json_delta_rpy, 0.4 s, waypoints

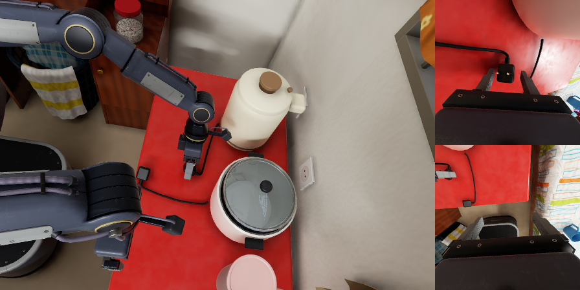R 563 -151 270, 0 0 -100, 0 -100 0, 110. L 680 103 34, 1 -39 -92, -3 -92 39, 58. Camera 635 -252 850, 14 48 -87, 98 8 20

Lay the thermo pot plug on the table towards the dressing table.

{"right": {"position": {"x": 0.0, "y": 0.3, "z": -0.2}}, "left": {"position": {"x": 0.0, "y": -0.1, "z": 0.0}, "rotation": {"roll": 0.1, "pitch": 0.0, "yaw": 0.0}, "grip": 0.24}}
